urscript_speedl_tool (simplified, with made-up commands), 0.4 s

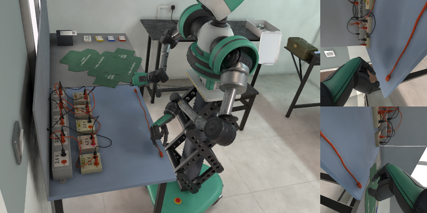R -35 915 1470, -21 67 71, -96 -3 -26, 9, tips 15 29 124, 15 65 125, 7 43 74, -10 40 66, -21 39 60. L 112 914 982, 20 68 -70, 96 0 27, 9, tips 15 -30 124, 15 -65 125, 6 -43 74, -10 -40 66, -22 -39 59. Base. Camera 972, 7 58 81, 99 -12 0

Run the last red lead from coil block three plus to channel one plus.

right: speedl(in_tool([0.036, -0.011, 0.037, -0.02, -0.18, -0.06]), a=5)
right: rq_move(230)
right: set_thumb([0.000, 0.000, 0.000])
right: set_index([0.000, 0.000, 0.000])
right: set_middle([0.000, 0.000, 0.000])
right: set_ring([0.000, 0.000, 0.000])
right: set_little([0.000, 0.000, 0.000])
left: speedl(in_tool([0.035, 0.011, 0.039, -0.01, -0.19, -0.02]), a=5)
left: rq_move(230)
left: set_thumb([0.000, 0.000, 0.000])
left: set_index([0.000, 0.000, 0.000])
left: set_middle([0.000, 0.000, 0.000])
left: set_ring([0.000, 0.000, 0.000])
left: set_little([0.000, 0.000, 0.000])
set_base([0.000, 0.000, 0.000])
